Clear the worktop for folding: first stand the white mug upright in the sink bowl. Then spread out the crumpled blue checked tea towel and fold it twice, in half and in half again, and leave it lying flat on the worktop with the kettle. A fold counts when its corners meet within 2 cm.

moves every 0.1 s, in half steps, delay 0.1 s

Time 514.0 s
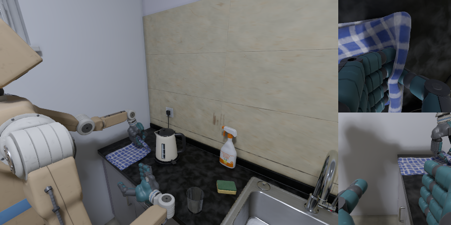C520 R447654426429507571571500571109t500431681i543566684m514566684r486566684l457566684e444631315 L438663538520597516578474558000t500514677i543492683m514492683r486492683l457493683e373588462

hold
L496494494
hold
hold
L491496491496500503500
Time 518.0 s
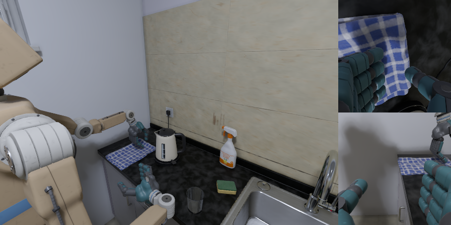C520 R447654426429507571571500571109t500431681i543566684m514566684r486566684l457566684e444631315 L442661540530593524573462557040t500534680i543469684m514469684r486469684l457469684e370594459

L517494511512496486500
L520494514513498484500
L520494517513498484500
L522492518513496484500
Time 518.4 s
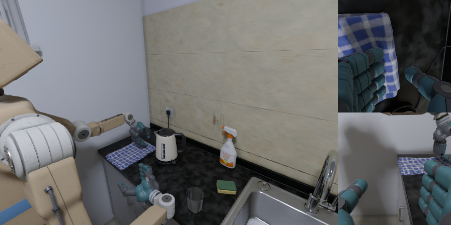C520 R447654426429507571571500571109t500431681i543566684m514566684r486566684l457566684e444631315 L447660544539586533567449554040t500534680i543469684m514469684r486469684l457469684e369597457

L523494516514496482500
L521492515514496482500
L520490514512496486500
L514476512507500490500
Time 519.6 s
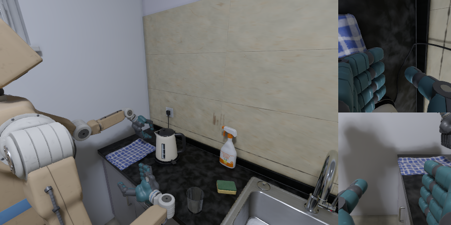C520 R447654426429507571571500571109t500431681i543566684m514566684r486566684l457566684e444631315 L453646549548579539561438549040t500534680i543469684m514469684r486469684l457469684e368596459

L497496496500500500500
L497494496
R499488497e507492508 L499486497e508478506
R499472497e507476508 L498472499e508462506
R498458499e507462508 L499456497e508448506
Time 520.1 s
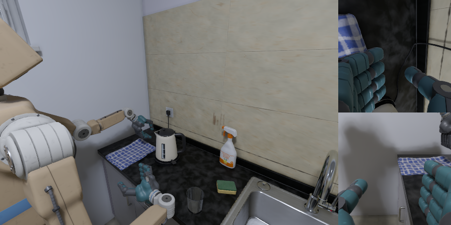C520 R448653426429507571571500571109t500431681i543566684m514566684r486566684l457566684e444629315 L454645549548579539561438549040t500534680i543469684m514469684r486469684l457469684e368593459

R498448499e505458507 L497446496e508444506
R498448499e506458505 L497446496e508446506
R499452497e505460507 L496452498e508446506
R498456499e507460508 L497456496e508446506
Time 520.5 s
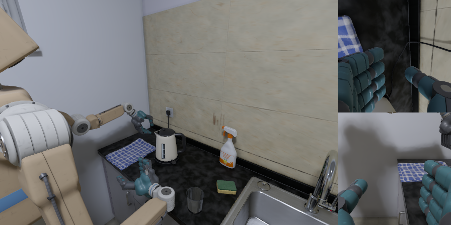C520 R448642426429507571571500571109t500431681i543566684m514566684r486566684l457566684e444620314 L454634549548579539561438549040t500534680i543469684m514469684r486469684l457469684e368584459

R498458499e506460510 L497458496e508448506
R498460499e506460510 L497458496e509448505
R496464498e506460510 L497464496e509448505
R496476498e505466512 L497476496e509454505
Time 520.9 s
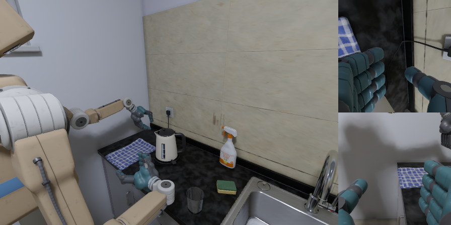C520 R448633426429507571571500571109t500431681i543566684m514566684r486566684l457566684e444611314 L454625549548579539561438549040t500534680i543469684m514469684r486469684l457469684e368575459

hold
hold
hold
hold
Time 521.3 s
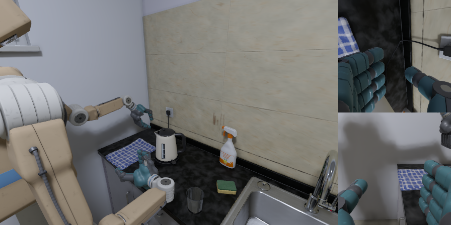C520 R447632426429507571571500571109t500431681i543566684m514566684r486566684l457566684e444609315 L453624549548579539561438549040t500534680i543469684m514469684r486469684l457469684e369573459

hold
R499496497 L489500490496500503500
L480506481495500506500
L467516468493502510500
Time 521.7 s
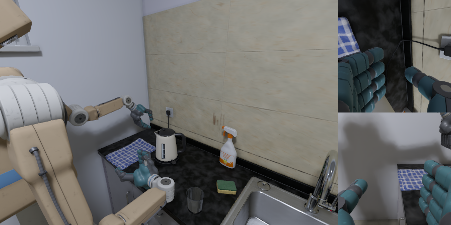C520 R448632426429507571571500571109t500431681i543566684m514566684r486566684l457566684e444609315 L452625548547580538562440551040t500534680i543469684m514469684r486469684l457469684e368574458

L456528455488502514500
L442538446486502520500
L437544439482504522500
L434546435481504524500
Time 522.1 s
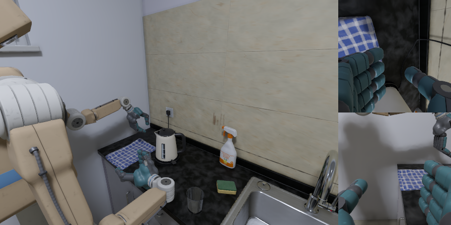C520 R447632426429507571571500571109t500431681i543566684m514566684r486566684l457566684e444609315 L442632538537588529569453554040t500534680i543469684m514469684r486469684l457469684e363581454

L434546435480502526500
L434548435480500526500
L433548434480500526500
L434548435480502526500
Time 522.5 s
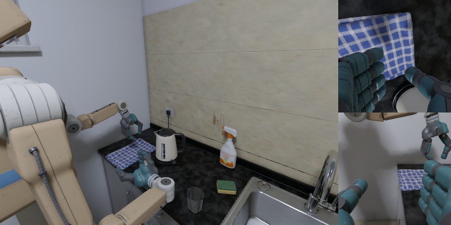C520 R448632426429507571571500571109t500431681i543566684m514566684r486566684l457566684e444609315 L427643523520597516577474559040t500534680i543469684m514469684r486469684l457469684e360586449

L437548439481502524500
L449550447484500519500
L462552460488498514500
L472554472492498512500
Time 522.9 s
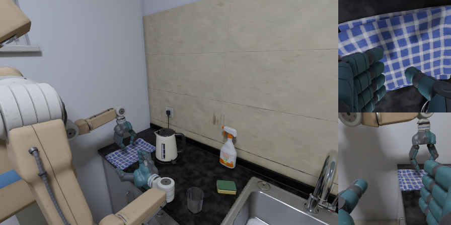C520 R447632426429507571571500571109t500431681i543566684m514566684r486566684l457566684e444609315 L415654511505600503579494561040t500534680i543469684m514469684r486469684l457469684e358590445

L480552481496498507500
L488540487498498504500
L494528490497500501500
L497520496
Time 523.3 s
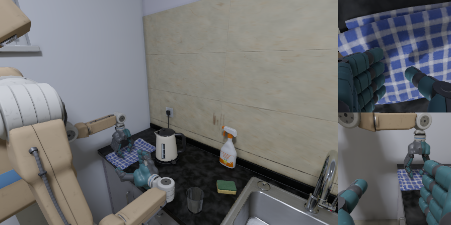C520 R448632426429507571571500571109t500431681i543566684m514566684r486566684l457566684e444609315 L411665508500600500579500562040t500534680i543469684m514469684r486469684l457469684e359591443

L499516497500500500500
L499506497
hold
hold
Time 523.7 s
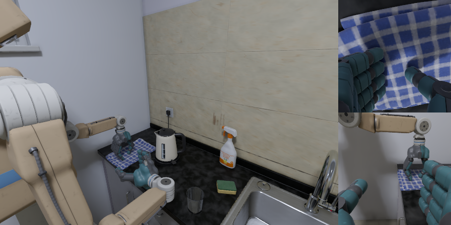C520 R448632426429507571571500571109t500431681i543566684m514566684r486566684l457566684e444609315 L411669507500600500579500562040t500534680i543469684m514469684r486469684l457469684e359591443

hold
hold
L497496501
L499496502
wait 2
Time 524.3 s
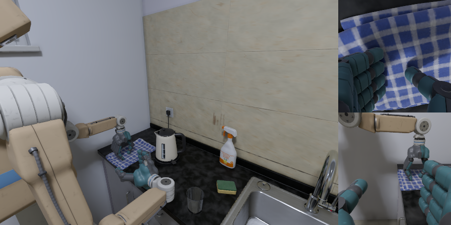C520 R448632426429507571571500571109t500431681i543566684m514566684r486566684l457566684e444609315 L411669508500600500579500562040t500534680i543469684m514469684r486469684l457469684e359590444

hold
L495498493
L490500488
L485500486
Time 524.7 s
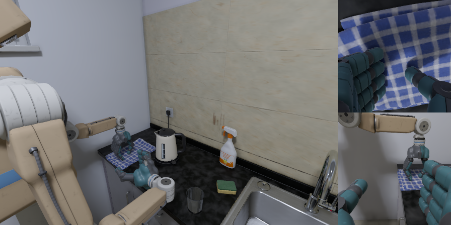C520 R448632426429507571571500571109t500431681i543566684m514566684r486566684l457566684e444609315 L411669507500600500579500562040t500534680i543469684m514469684r486469684l457469684e359591443

L482500482
L482498482
L482498482
L485500486
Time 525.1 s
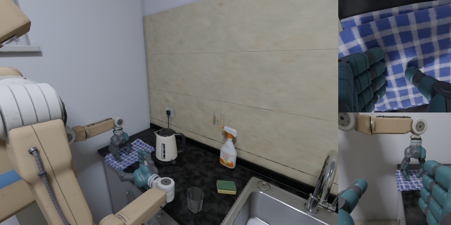C520 R447632426429507571571500571109t500431681i543566684m514566684r486566684l457566684e444609315 L407669503500600500579500562040t500534680i543469684m514469684r486469684l457469684e355595439

L488498487
L493488492
L496476495
L498458499
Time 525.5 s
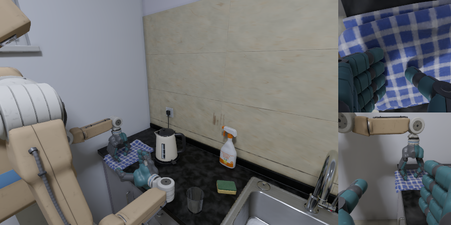C520 R448632426429507571571500571109t500431681i543566684m514566684r486566684l457566684e444609315 L406667502500600500579500561040t500534680i543469684m514469684r486469684l457469684e354596437

L496446495501500498500
L487444486506498492500
L476452472512498486500
L466470460516496481500
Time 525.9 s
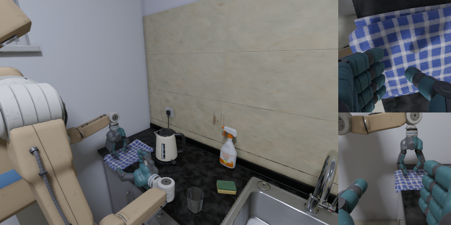C520 R448632426429507570571500571109t500431681i543566684m514566684r486566684l457566684e444609315 L404656499506600505578492562040t500534680i543469684m514469684r486469684l457469684e347600432

L461488453521494477500
L458496450523494473500
L458496450523494473500
L460496450523494473500
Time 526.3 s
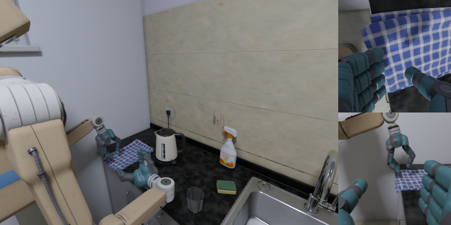C520 R447632426429507571571500571109t500431681i543566684m514566684r486566684l457566684e444609315 L395654489523595522572468562040t500534680i543469684m514469684r486469684l457469684e331609410

L460496450523496473500
L464500452524496472500
L466506456524496472500
L472514463523496473500
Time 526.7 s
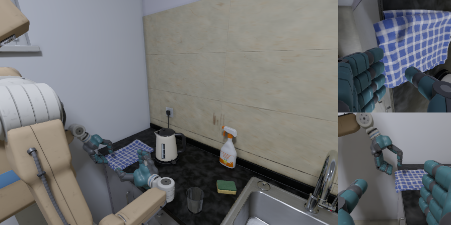C520 R447632426429507571571500571109t500431681i543566684m514566684r486566684l457566684e445609315 L388654479541583539561444556040t500534680i543469684m514469684r486469684l457469684e317609384

L478520468524496474500
L484528474524496474500
L487536478524496474500
L491540482524498474500
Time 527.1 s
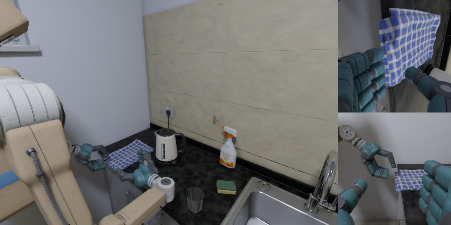C520 R447632426429507571571500571109t500431681i543566684m514566684r486566684l457566684e445609315 L385660474554565553546424546040t500534680i543469684m514469684r486469684l457469684e311604366

L492540485523498476500
L495530488519498480500
L493522492514498487500
L496518494510498489500
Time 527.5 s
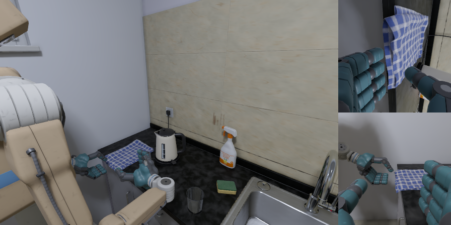C520 R447632426429507571571500571109t500431681i543566684m514566684r486566684l457566684e445609315 L384667472562547563533412534040t500534680i543469684m514469684r486469684l457469684e310602362

L497518492509500491500
L496518494509500491500
L496520491509500491500
L495518493509498491500
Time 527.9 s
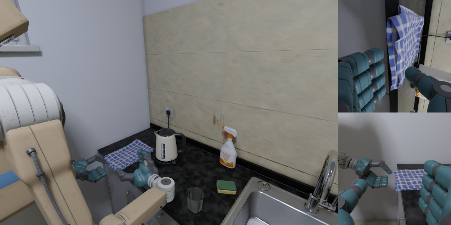C520 R448632426429507571571500571109t500431681i543566684m514566684r486566684l457566684e445609315 L383671470564539566526408528040t500534680i543469684m514469684r486469684l457469684e310603363

L497518492510498489500
L496518494512500490500
L496514495511500492500
L496510498509498491500
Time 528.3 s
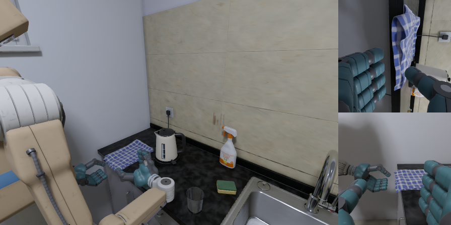C520 R448632426429507571571500571109t500431681i543566684m514566684r486566684l457566684e445609315 L383675469566528569519404521040t500534680i543469684m514469684r486469684l457469684e311604366

L496508498505498494500
hold
hold
hold
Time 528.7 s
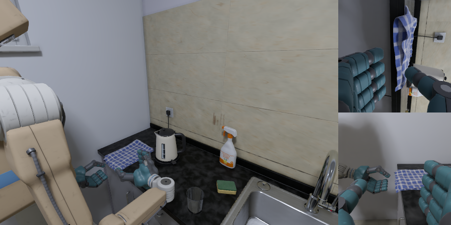C520 R448632426429507571571500571109t500431681i543566684m514566684r486566684l457566684e445609315 L382676469566525571516403518040t500534680i543469684m514469684r486469684l457469684e312605368

hold
L503498508
L506498519
L510498532
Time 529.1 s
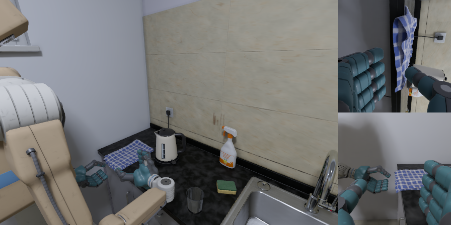C520 R447632426429507571571500571109t500431681i543566684m514566684r486566684l457566684e445609315 L383676471567525571516403518040t500534680i543469684m514469684r486469684l457469684e312605370

L512500538
L516498535
L515500528
L515498523
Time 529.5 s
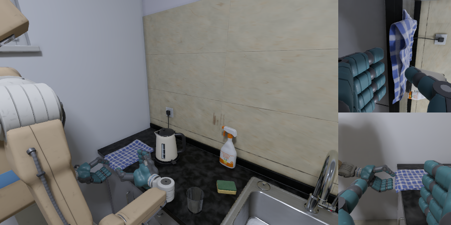C520 R448632426429507571571500571109t500431681i543566684m514566684r486566684l457566684e445609315 L386677479567525570516403518040t500534680i543469684m514469684r486469684l457469684e314607377

L519496521
L516498517
L513496514t500497500i500503500m500503500r500503500l500503500
L507496508t500495500i500505500m500505500r500505500l500505500
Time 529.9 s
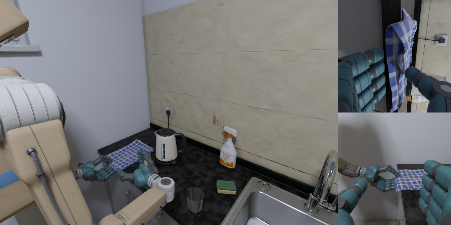C520 R448632426429507571571500571109t500431681i543566684m514566684r486566684l457566684e445609315 L390677484566525571516403518039t500534680i543469684m514469684r486469684l457469684e316608380

L502494501i500505500m500505500r500505500l500505500
L499494497t500495500i500505500m500505500r500505500l500505500
L498494499t500495500i500505500m500505500r500505500l500505500
L498492499t500495500i500505500m500505500r500505500l500505500
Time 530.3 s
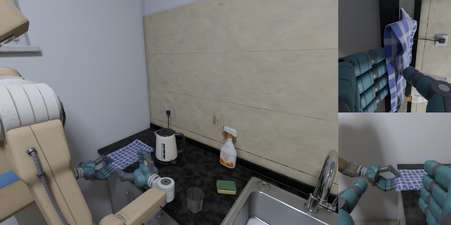C520 R447632426429507571571500571109t500431681i543566684m514566684r486566684l457566684e445609315 L390676484566525571516403519028t500529680i543475683m514475683r486475683l457475683e316608380

L498490499t500495500i500505500m500505500r500505500l500505500
L498492499t500496500i500505500m500505500r500505500l500505500
L499492497t500496500i500505500m500505500r500505500l500505500
L499492497t500496500i500505500m500505500r500505500l500505500
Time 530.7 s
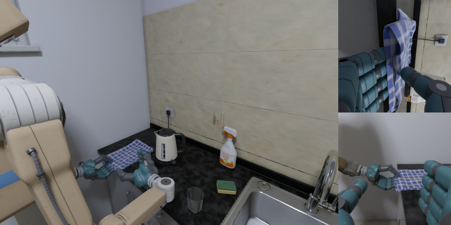C520 R447632426429507571571500571109t500431681i543566684m514566684r486566684l457566684e445609315 L390675484566525570517403519017t500524680i543481683m514481683r486481683l457481683e316608380

L500492500t500496500i500505500m500505500r500505500l500505500
L498494499t500496500i500505500m500505500r500505500l500505500
L498494499t500496500i500505500m500505500r500505500l500505500
Lt500496500i500505500m500505500r500505500l500505500
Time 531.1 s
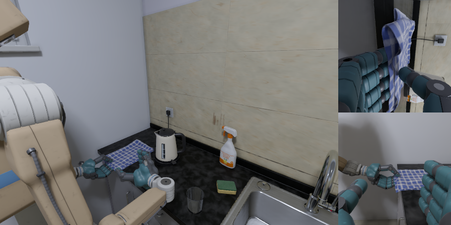C520 R447632426429507571571500571109t500431681i543566684m514566684r486566684l457566684e445609315 L390674484566525571517403518008t500521680i543487683m514487683r486487683l457487683e316608379

Lt500496500i500505500m500505500r500505500l500505500
Lt500496500i500505500m500505500r500505500l500505500
Lt500496500i500505500m500505500r500505500l500505500
Lt500496500i500505500m500505500r500505500l500505500
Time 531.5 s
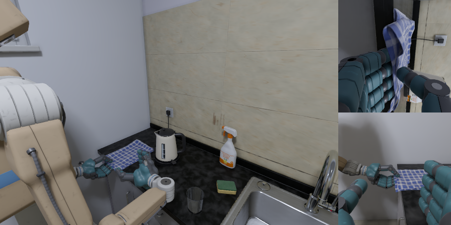C520 R447632426429507571571500571109t500431681i543566684m514566684r486566684l457566684e445609315 L390674484566525571517403518000t500518680i543492684m514492684r486492684l457492684e316608379

Lt500498500
Lt500489496i500505498m500505498r500505498l500505498
Lt500479490i500509495m500509495r500509495l500509495
Lt500471485i500513494m500513494r500513494l500513494
Li500512494l500512494
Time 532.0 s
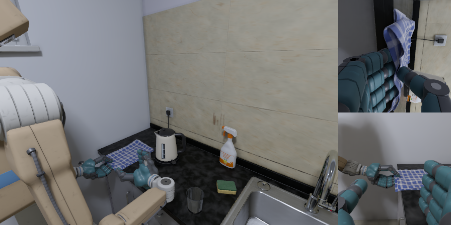C520 R447632426429507571571500571109t500431681i543566684m514566684r486566684l457566684e445609315 L390674484566525571517403518000t500517680i543494684m514494684r486494684l457495684e316608379

hold
hold
L500488500
L503478504
L504468506499500502500
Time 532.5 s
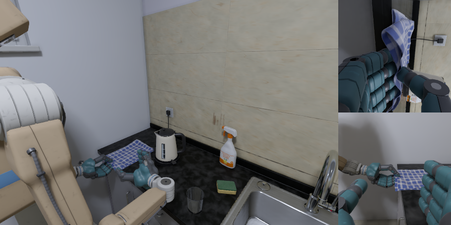C520 R447632426429507571571500571109t500431681i543566684m514566684r486566684l457566684e445609315 L391672484566525570517403519000t500517680i543495683m514495683r486495683l457495683e315608378

L505462507498500504500
L506460510496500503500
L508462511496500503500
L512464515496500503500
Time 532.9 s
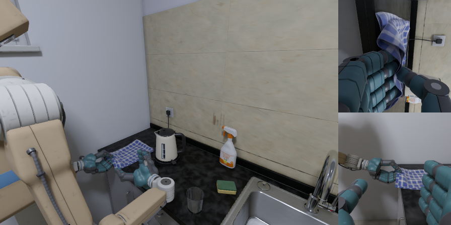C520 R447632426429507571571500571109t500431681i543566684m514566684r486566684l457566684e445609315 L392665487566529570519404521000t500517680i543495683m514495683r486495683l457495683e315607376

L515464519496500503500
L518464523495502504500
L518464523495502504500
L519464523495502504500
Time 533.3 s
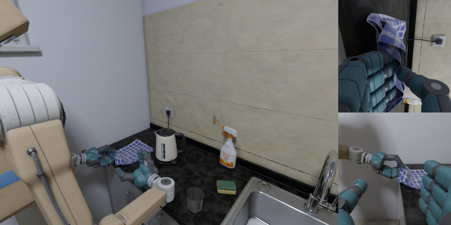C520 R448632426429507571571500571109t500431681i543566684m514566684r486566684l457566684e445609315 L396658492566533568523406524000t500517680i543495683m514495683r486495683l457495683e315608379

L520464526495502506500
L523462530492500507500
L525458531492500507500
L523458530495502506500
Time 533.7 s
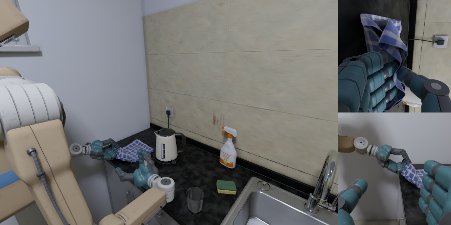C520 R447632426429507571571500571109t500431681i543566684m514566684r486566684l457566684e445609315 L402650498564540565528408529000t500517680i543495683m514495683r486495683l457495683e318609385

L523460530495502506500
L523462530493500505500
L517468524495500506500
L512476515
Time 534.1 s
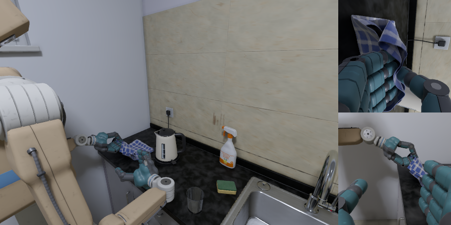C520 R448632426429507571571500571109t500431681i543566684m514566684r486566684l457566684e444609315 L407642505563546563532411533000t500517680i543495683m514495683r486495683l457495683e320610394

L506486505499500502500
hold
hold
hold
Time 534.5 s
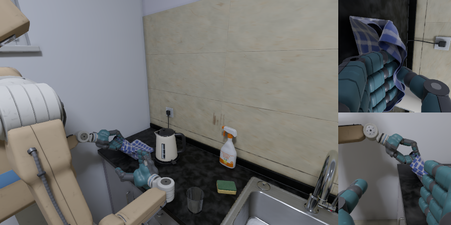C520 R447632426429507571571500571109t500431681i543566684m514566684r486566684l457566684e444609315 L408641506562547562533412533000t500517680i543495683m514495683r486495683l457495683e321610395

hold
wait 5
L495504493501500498500
L489512486502500496500
L482522477505500496500
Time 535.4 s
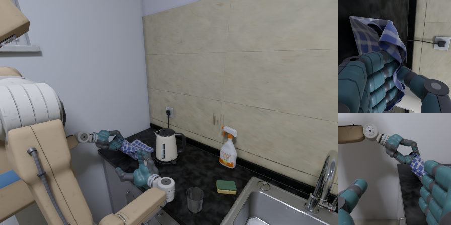C520 R448632426429507571571500571109t500431681i543566684m514566684r486566684l457566684e444609315 L407642505563546563533411533000t500517680i543495683m514495683r486495683l457495683e320610393

L477530470505498494500
L474536467505498494500
L473534466507498495500
L474534467507498495500
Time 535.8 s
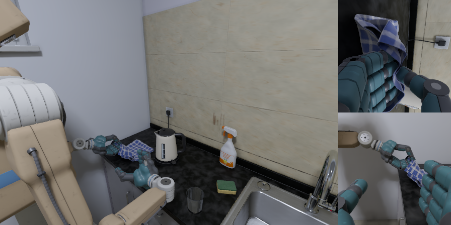C520 R447632426429507571571500571109t500431681i543566684m514566684r486566684l457566684e444609315 L402649499564541565528409530000t500517680i543495683m514495683r486495683l457495683e318609384

L476534468505498494500
L475534469505498494500
L474534471505498494500
L477530475505500496500
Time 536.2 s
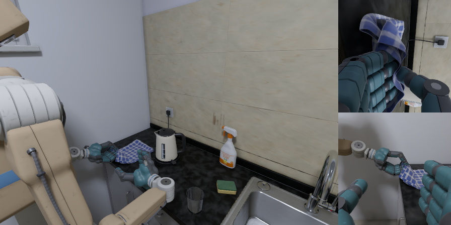C520 R448632426429507571571500571109t500431681i543566684m514566684r486566684l457566684e445609315 L397657492564535568524406526000t500517680i543495683m514495683r486495683l457495683e316608378

L482528477505500496500
L485526481505500496500
L487526482505500496500
L488520485
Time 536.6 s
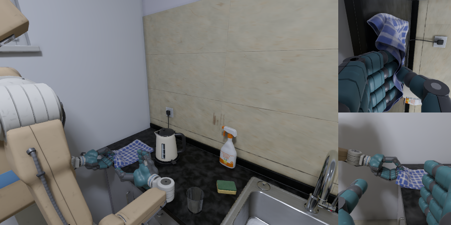C520 R447632426429507571571500571109t500431681i543566684m514566684r486566684l457566684e445609315 L393664487565530569520405523000t500517680i543495683m514495683r486495683l457495683e315607376

L490516488504500497500
L495508493t500478489i500507496m500507496r500507496l500507496
L497502496t500490495i500498498m500498498r500498498l500498498
Lt500501500i500490500m500490500r500490500l500490500
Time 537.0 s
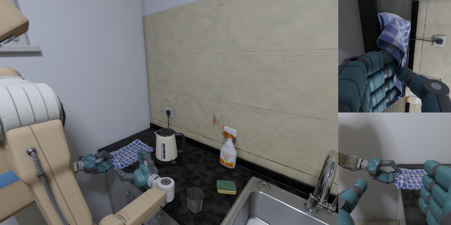C520 R447632426429507571571500571109t500431681i543566684m514566684r486566684l457566684e445609315 L392667485566528570518404521000t500516680i543494683m514494683r486494683l457495683e315607376

Lt500504500i500489500m500489500r500489500l500489500
Lt500506502m500489501r500489501
Lt500505501m500494500r500495500
Lm500498500
